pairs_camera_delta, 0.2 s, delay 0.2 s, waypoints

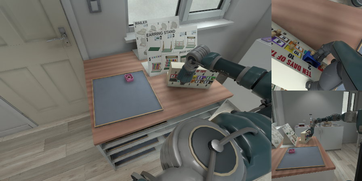R 291 -103 722, 9 -29 95, -5 95 30, 58, tips 15 8 124, 24 81 126, 6 82 125, -10 40 66, -21 39 60. Base. Head -50 48. Camera 1420, 0 -67 -74

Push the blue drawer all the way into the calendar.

position x=+2 y=+2 z=+4 rotation rx=+2.5 ry=+0.3 rz=-0.3 grip=-17 thumb thumb_x=+2 thumb_y=+35 thumb_z=-6 index index_x=+0 index_y=-3 index_z=+0 middle middle_x=+0 middle_y=-6 middle_z=+0 ring ring_x=+0 ring_y=+0 ring_z=+0 little little_x=-1 little_y=+1 little_z=-1 | base forward=+0 left=-1 turn_left=+0.0 | head pan=+0.4 tilt=+0.0
